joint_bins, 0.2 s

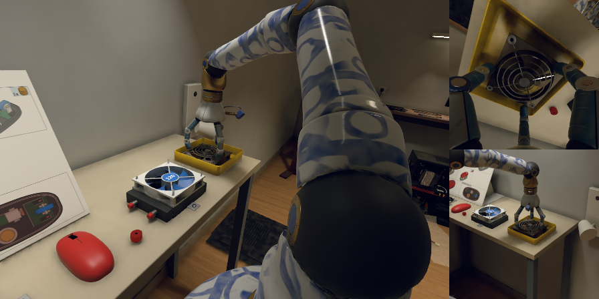R joints 81 50 44 76 -36 68 -115, 371 -461 51, -1 -1 -100, 16 99 -1, 109, tips 0 -62 147, 54 31 147, -54 31 146. Torso joints 423. Base. Camera 132 204 342, 25 -89 -38, -94 -31 11

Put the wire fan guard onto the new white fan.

127 130 126 129 127 125 129 196 128 128 128 128 128 128 128 128 128 128 128 128 128
